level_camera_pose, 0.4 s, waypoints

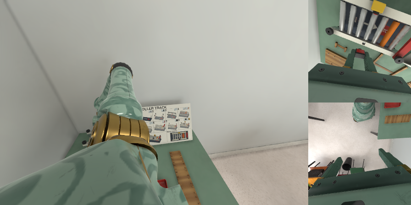R 377 87 -135, 0 100 0, -31 0 95, 110. L -344 539 483, -13 96 -23, 92 20 33, 27. Base. Head 72 32. Camera 1502, 0 53 85, 100 0 0
R594522216500600500469500595110 L414635371487596477592520533027 B500500500 E500500

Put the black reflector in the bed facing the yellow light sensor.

L414638373487596477595519526000
